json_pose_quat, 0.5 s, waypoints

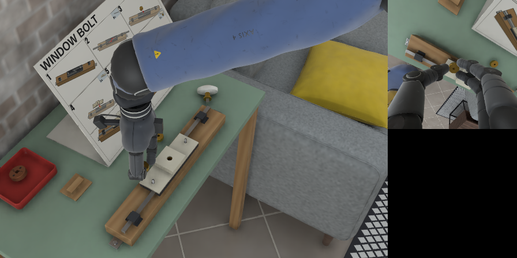R 697 -669 97, 1 0 -100, 10 -99 0, 15, tips 0 -18 176, 15 19 177, -15 19 177. Base. Camera 466 -67 992, 12 -62 -77, -98 -19 0
{"arm": {"position": [0.697, -0.669, 0.097], "rotation": [0.001, -0.999, -0.051, -0.004], "gripper": 0.015, "thumb": [0.000, -0.018, 0.176], "index": [0.015, 0.019, 0.177], "middle": [-0.015, 0.019, 0.177]}, "base": [0.000, 0.000, 0.000]}

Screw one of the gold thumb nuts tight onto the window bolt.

{"arm": {"position": [0.674, -0.658, 0.083], "rotation": [0.005, -0.987, -0.159, -0.003], "gripper": 0.001, "thumb": [0.000, -0.012, 0.173], "index": [0.015, 0.014, 0.176], "middle": [-0.015, 0.013, 0.175]}}
